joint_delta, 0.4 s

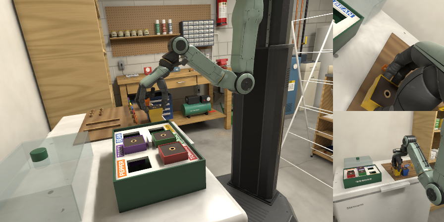R joints 28 -4 132 1 -91 0, 466 -182 87, 1 0 -100, 89 -46 1, 51, tips 20 20 148, 30 91 150, 8 91 150, -14 48 74. Torso joints 678. Base. Camera 915 393 297, -63 -71 -30, -73 68 -8

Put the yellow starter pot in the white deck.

R398564524438408571485t501506499i500496500m500497499r500501497 B500500500
